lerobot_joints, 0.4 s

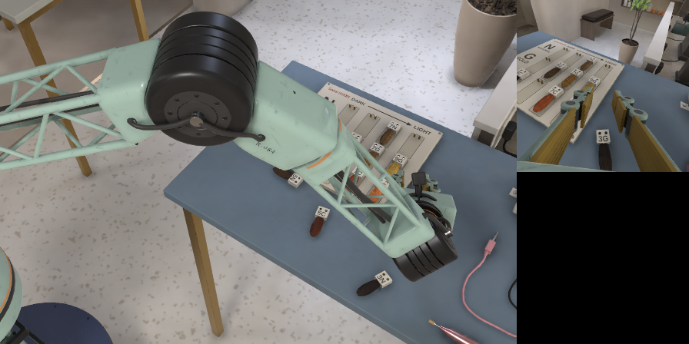R joints -31 67 77 -105 -58 43, 717 743 78, -32 77 -56, 92 39 0, 40. Torso joints 227. Camera 914 -45 1082, -38 49 -78, 81 58 -3
{"j1.pos": -31.3, "j2.pos": 67.0, "j3.pos": 76.7, "j4.pos": -105.5, "j5.pos": -58.4, "j6.pos": 43.2, "grip.pos": 23, "t1.pos": 227.5}

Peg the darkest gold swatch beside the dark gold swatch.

{"j1.pos": -28.4, "j2.pos": 72.9, "j3.pos": 64.8, "j4.pos": -116.2, "j5.pos": -68.6, "j6.pos": 45.9, "grip.pos": 23, "t1.pos": 227.4}
